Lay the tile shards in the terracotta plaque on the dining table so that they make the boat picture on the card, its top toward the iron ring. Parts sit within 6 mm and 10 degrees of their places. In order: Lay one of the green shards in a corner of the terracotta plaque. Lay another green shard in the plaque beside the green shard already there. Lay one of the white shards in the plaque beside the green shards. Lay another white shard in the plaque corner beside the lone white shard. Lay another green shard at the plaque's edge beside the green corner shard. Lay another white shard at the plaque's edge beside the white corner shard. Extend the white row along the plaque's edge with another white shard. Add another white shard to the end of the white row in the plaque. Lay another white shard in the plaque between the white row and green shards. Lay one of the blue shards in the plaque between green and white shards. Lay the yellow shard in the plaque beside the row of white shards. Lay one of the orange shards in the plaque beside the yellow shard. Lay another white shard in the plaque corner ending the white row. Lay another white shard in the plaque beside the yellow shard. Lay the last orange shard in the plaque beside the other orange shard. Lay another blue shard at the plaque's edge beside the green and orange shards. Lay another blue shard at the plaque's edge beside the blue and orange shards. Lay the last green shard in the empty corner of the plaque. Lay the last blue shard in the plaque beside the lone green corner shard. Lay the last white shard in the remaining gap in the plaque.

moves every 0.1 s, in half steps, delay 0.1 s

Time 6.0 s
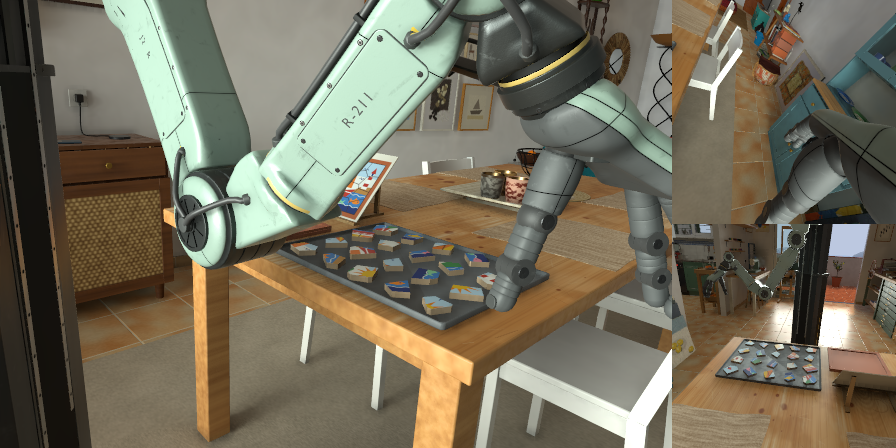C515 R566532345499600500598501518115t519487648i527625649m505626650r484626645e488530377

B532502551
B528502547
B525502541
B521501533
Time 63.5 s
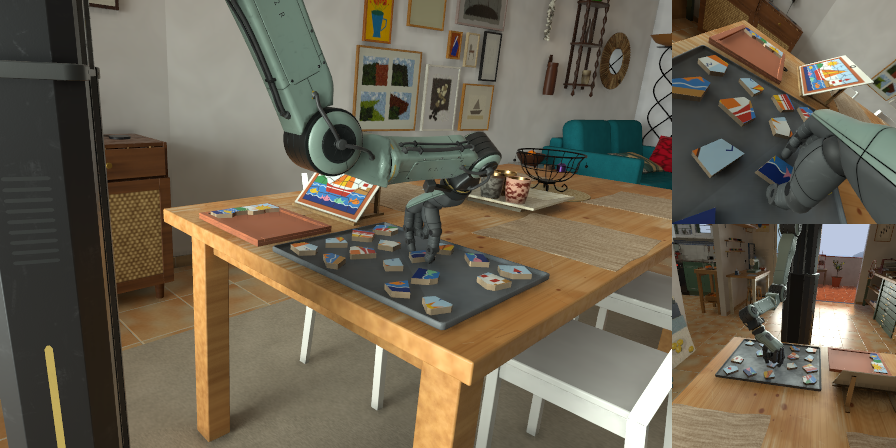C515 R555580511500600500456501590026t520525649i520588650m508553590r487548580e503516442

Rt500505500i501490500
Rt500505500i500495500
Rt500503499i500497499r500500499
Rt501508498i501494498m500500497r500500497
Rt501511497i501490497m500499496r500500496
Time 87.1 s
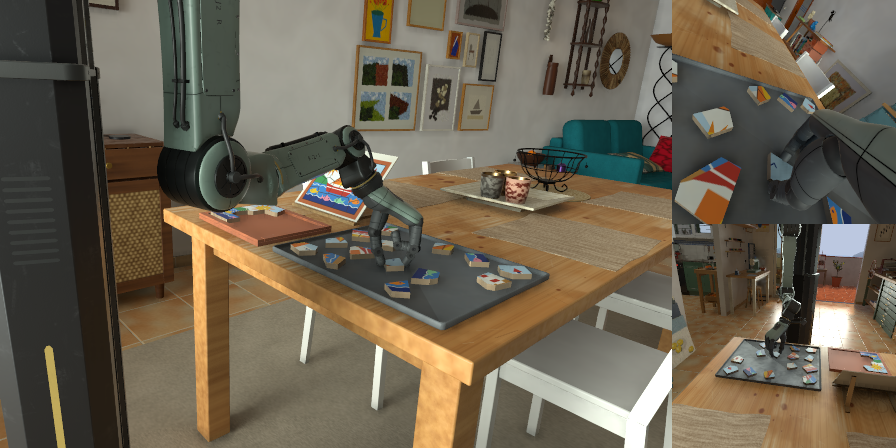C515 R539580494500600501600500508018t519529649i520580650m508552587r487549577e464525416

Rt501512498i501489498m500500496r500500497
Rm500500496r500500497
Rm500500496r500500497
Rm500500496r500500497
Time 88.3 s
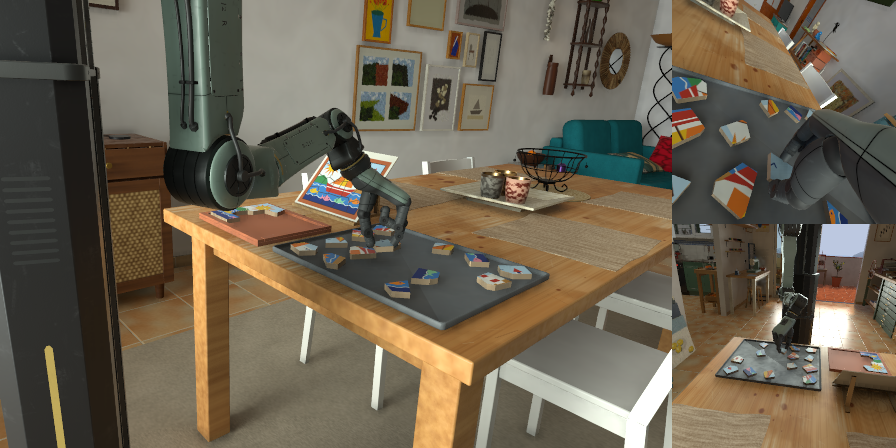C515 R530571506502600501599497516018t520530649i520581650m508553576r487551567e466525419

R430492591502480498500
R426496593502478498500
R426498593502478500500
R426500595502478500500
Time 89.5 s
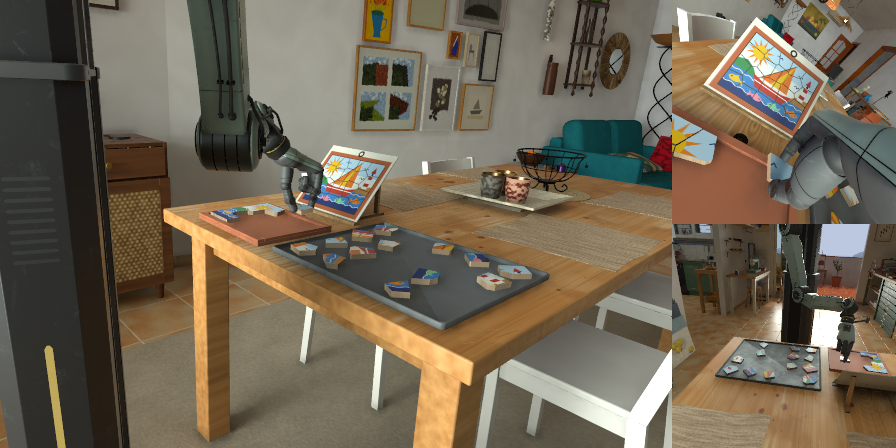C515 R481571568509599506579489560018t520530649i520581650m508554576r487551567e463517458

R450512565502486502500
R469510544502490502500
R482508527502494500500
R494506513502496500500
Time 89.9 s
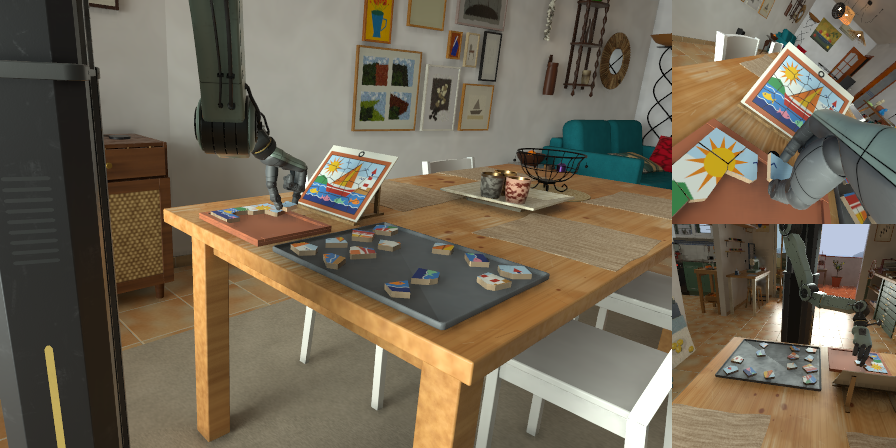C515 R472572578509599507575489566018t520530649i520581650m508554576r487551567e460513467

hold
hold
hold
R502510500502502502500
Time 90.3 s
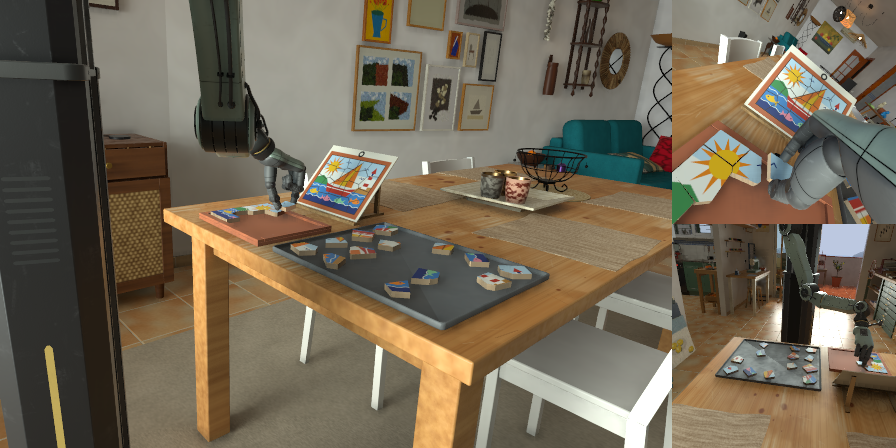C515 R472572579509599508574488566018t520530649i520581650m508554576r487551567e460513467

R500518498
R500522500500502500500
R502520502
R502518502
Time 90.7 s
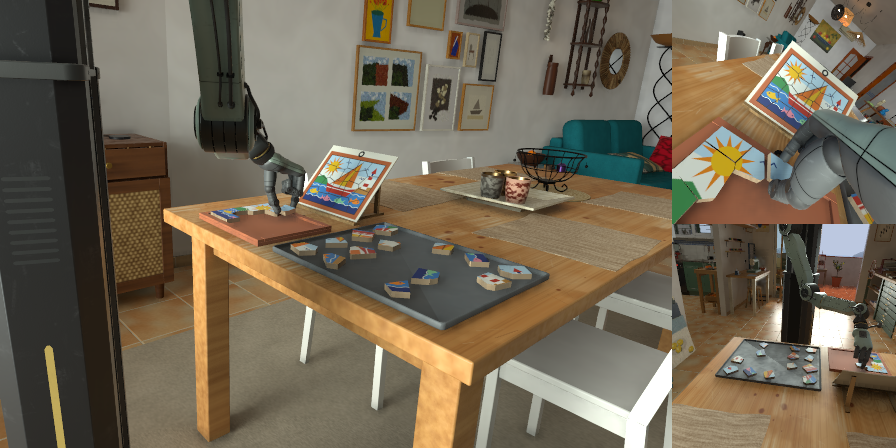C515 R472576578509599508575488565018t520530649i520581650m508554576r487551567e460513467

R500514500
R500510502
R501506506
hold
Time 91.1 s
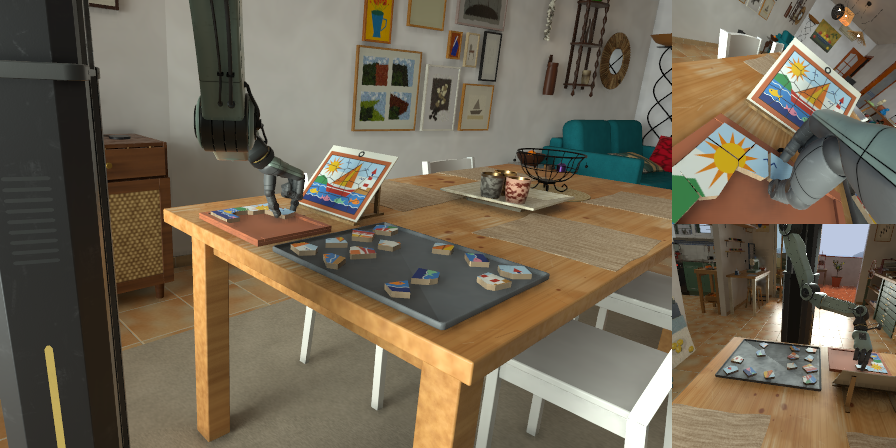C515 R472578579509599508575488565018t520530649i520581650m508554576r487551567e460513467

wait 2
Rt501506499i501495499
Rt500501500i500499500
Rt500499500i500501500
hold
Rt500499500i500501500
Rt500499500i500501500
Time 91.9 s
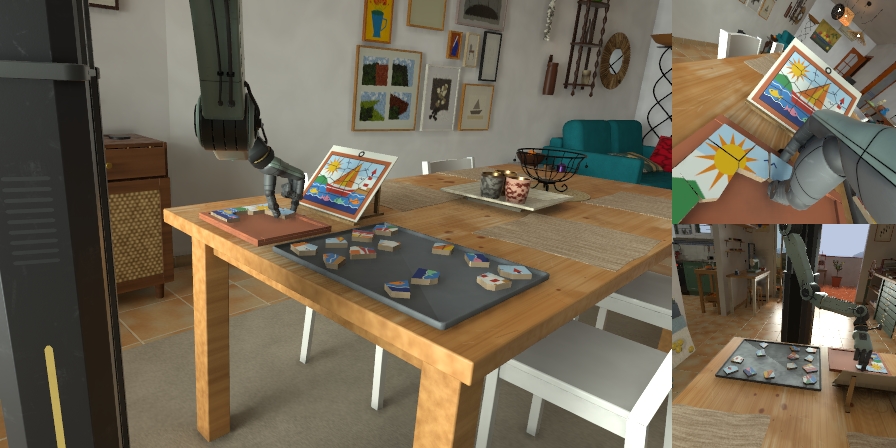C515 R472578579509599508575488565021t519528649i520582650m508554576r487551567e460512468

Rt500496500i499504500
Rm500500501r500500501
Rt500499500m500499506r500498506
Rm500498509r500497508
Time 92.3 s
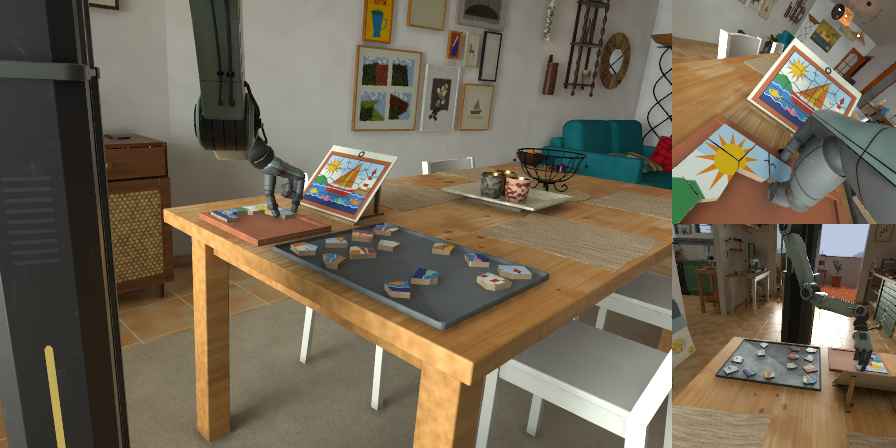C515 R472578579509599508575488565025t519525649i519586651m508554576r487551567e460512468

R500498502t500500499i500501500m500499509r500497508
R502492500t500496500i500504500m500500507r500500506
R509484490498504500500t500492500i500507500m500501504r500501504
R518476477498508502500i500506499r500501503
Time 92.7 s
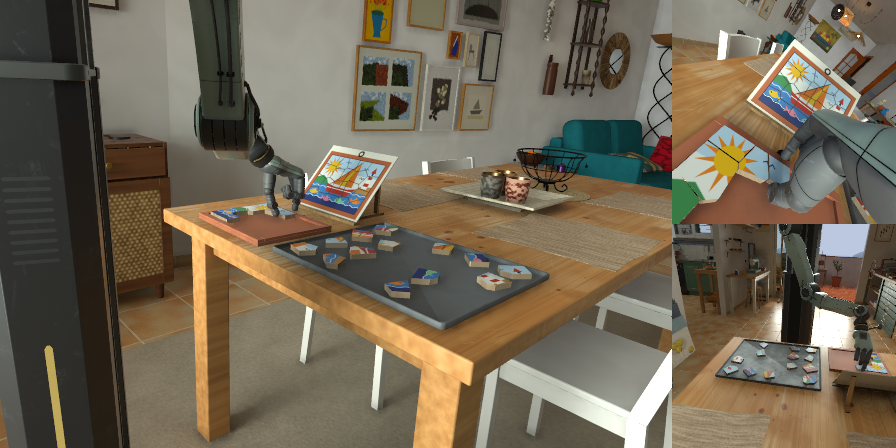C515 R472576578509599508575488565028t519524649i519589651m508552587r487548577e460513467

R532474460498512502500m500500502
R545478442496518503500
R555486426497524505500i500501500
R563494417497528505500
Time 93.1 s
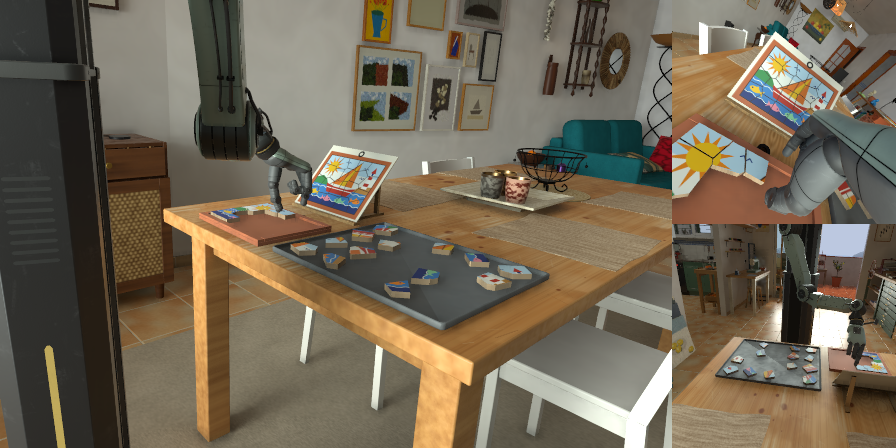C515 R479570568507600506582491556036t519518649i519594650m508552590r487549580e463518457

R569500412495528505500
R568502410495528505500
R568506410497530505500
R568512410497530505500
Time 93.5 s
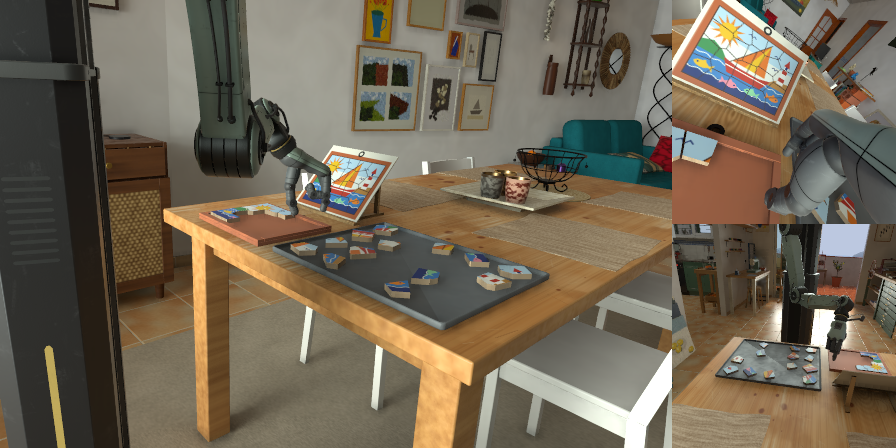C515 R493569548504600503593495537036t519518649i519594650m508552590r487549580e467522444

R563518417497526505500
R553520430496522503500
R540518449496518503500
R527514467498512500500
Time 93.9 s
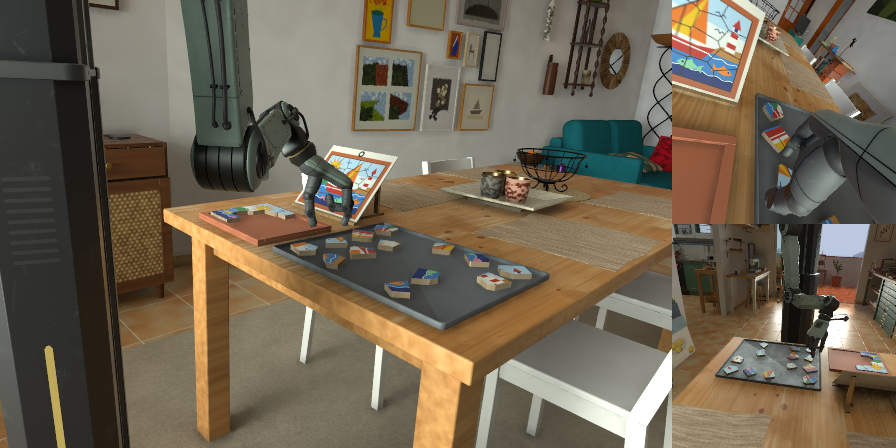C515 R505572530500600501598499520036t519518649i519594650m508552590r487549580e468524435

R515510483498506500500
R507506493
hold
hold
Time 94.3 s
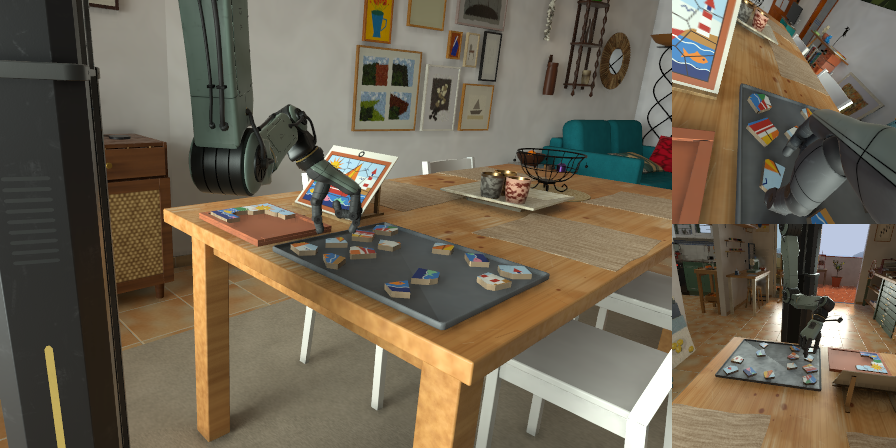C515 R508573527500600500599500516036t519518649i519594650m508552590r487549580e468524434

R502516502
R505528503
R504528501
R502524502t500502500i500498500
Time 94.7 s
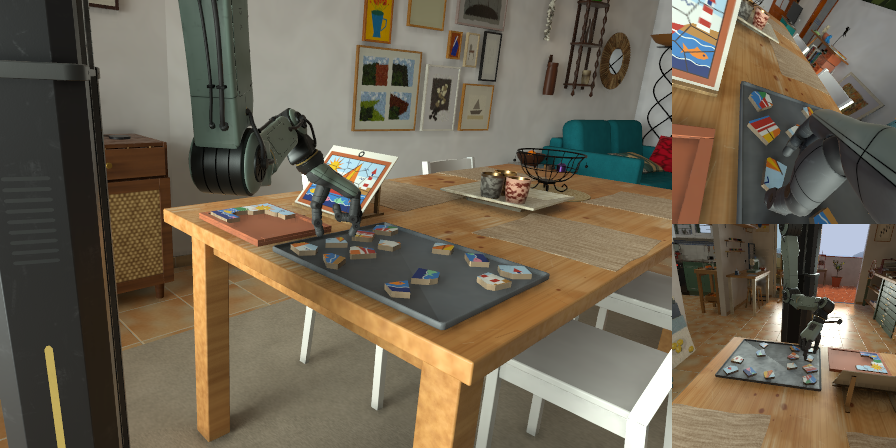C515 R508577527500600500599500516036t519518649i519594650m508552590r487549580e469524434

R500520502t500504500i500497500m500500499
R500514502t500502500i500499500m500501500
hold
hold
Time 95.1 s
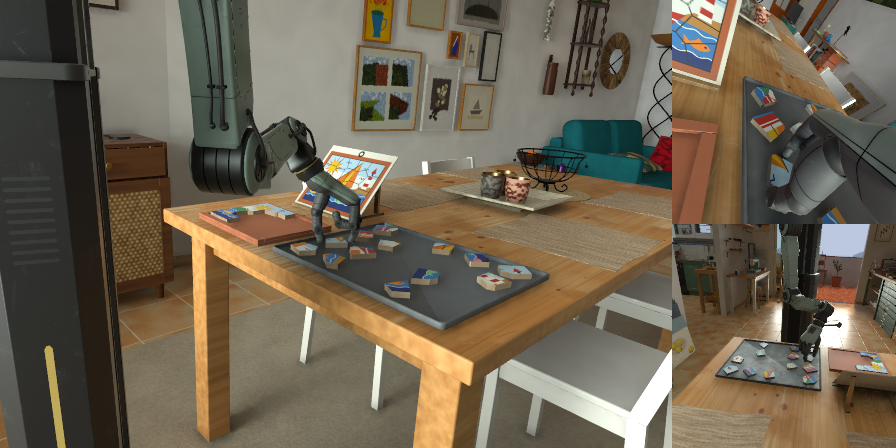C515 R508580527500600500599500516033t519520649i519592650m508552589r487549580e469524434

Rt500501500i500498500
Rt500505500i500495500
Rt500508500i500491500
Rt500501500i500499500
Rt500505499i500496499m500500498r500500499
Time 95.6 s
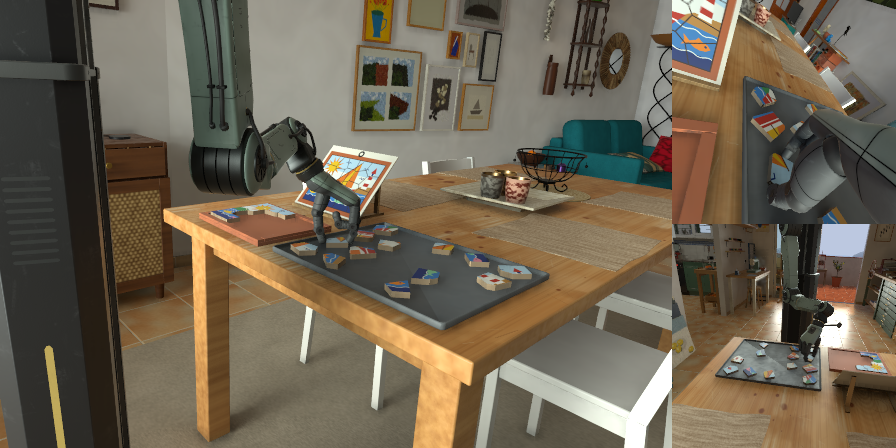C515 R508580527500600500599500516027t519524649i519588650m508553590r487549580e468524434

Rt500508498i501492498m500499496r500500496
Rt501511498i502489498
Rm500500496r500500496
Ri501490499m500500496r500500497
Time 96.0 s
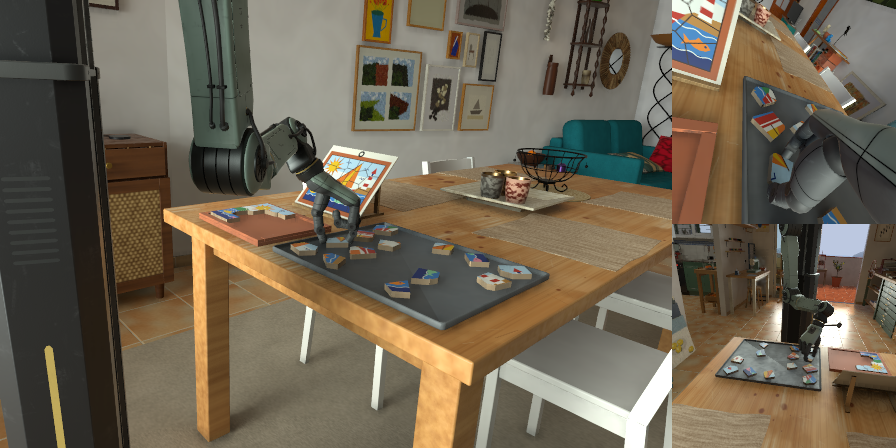C515 R508580527500600500599500516025t519526648i520587649m508552585r487549576e468524434

Rm500500496r500500497
Rm500500496r500500497
Rt501510498m500500496r500501497
R502494502
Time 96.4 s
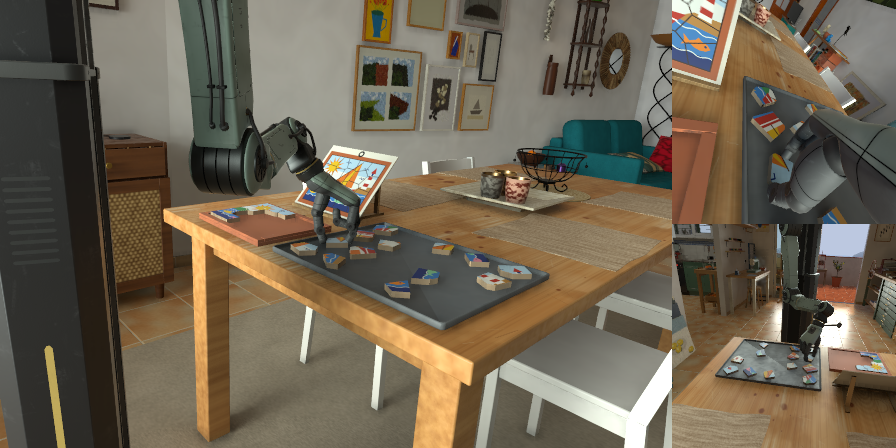C515 R508580527500600500599500516025t519525648i519586650m508552580r487549572e468524434

R500482502500498498500m500500497r500501497
R497474509500488498500
R492472515500478498500m500501498r500501497
R486474525502466498500
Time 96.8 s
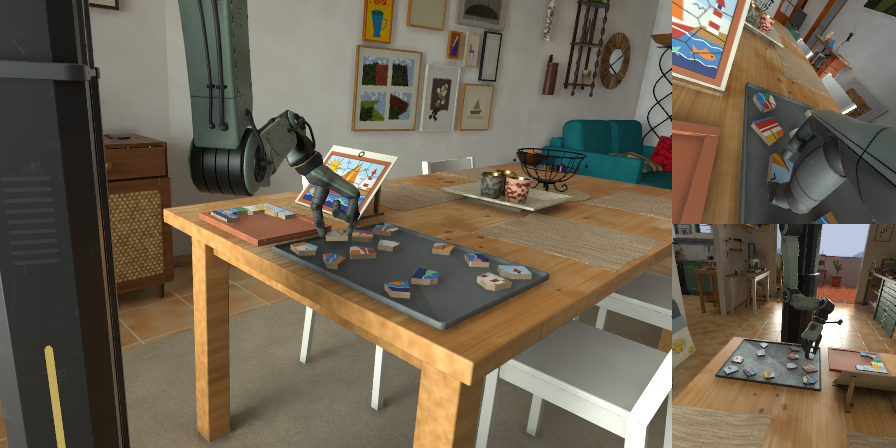C515 R507574529502600500597499524025t520526648i519587650m508553577r487550569e468524433

R479480532502456498500
R478488536502448498500
R474496541502442498500
R474500541504440497500
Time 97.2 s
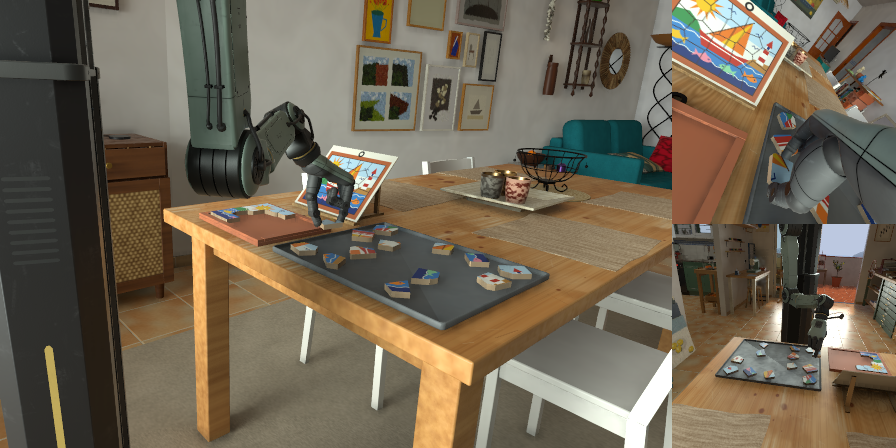C515 R502571535503600501584497555025t520526648i519587650m508553577r487551567e468524431

R474500541506440497500
R474500541506438497500
R475502543506438499500
R475504543506440499500
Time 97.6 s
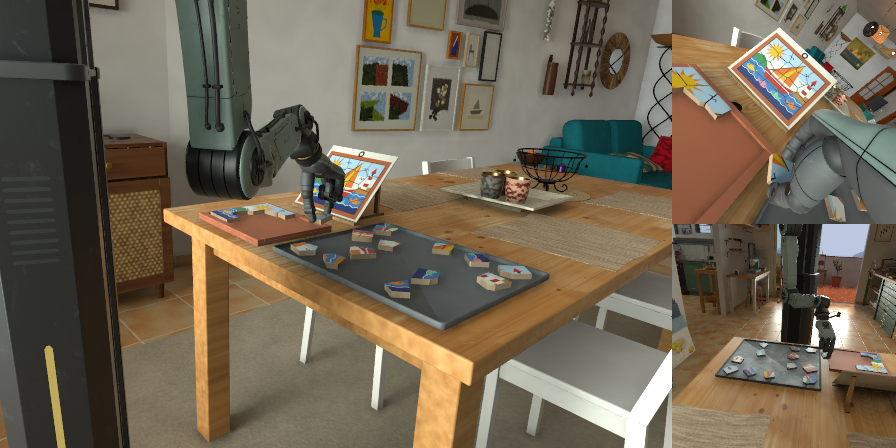C515 R495570546504600506544492589025t520526648i519587650m508553577r487551567e469524430

R476504540506442499500
R476504538504442501500
R476504540505442503500
R478506540505442503500
